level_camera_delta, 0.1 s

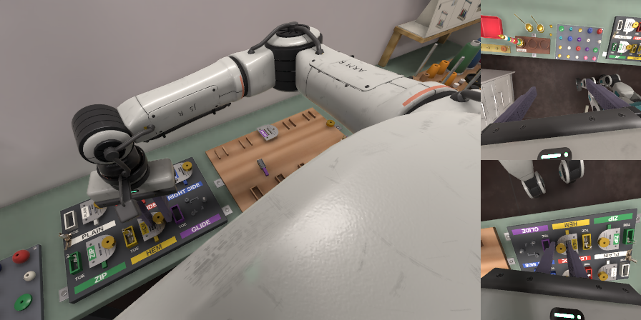R -179 476 213, -1 100 1, -97 0 -23, 30. L -505 206 -144, 0 100 0, 74 0 67, 128. Base. Head -42 52. Camera 510, 0 79 61, 100 0 0

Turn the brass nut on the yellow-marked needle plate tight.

R500499500500440500500 B500500500
